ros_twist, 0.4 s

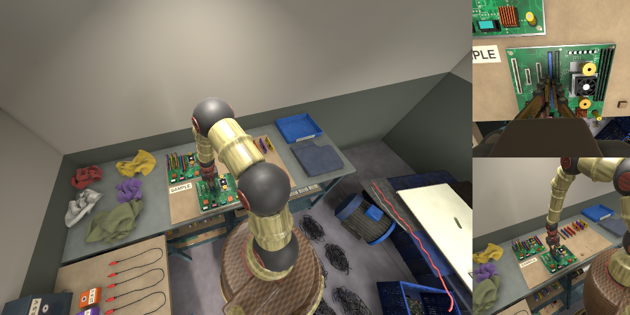R 517 -53 64, 0 0 -100, -36 -93 0, 4. Base. Camera 38 145 1044, 46 -37 -81, -63 -78 0

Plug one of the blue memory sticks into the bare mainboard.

twist: {linear: {x: -0.002, y: 0.000, z: 0.001}, angular: {x: 0.00, y: 0.00, z: 0.00}}
gripper: {position: 0.019}
cmd_vel: {linear: {x: 0.000, y: 0.000}, angular: {z: 0.000}}
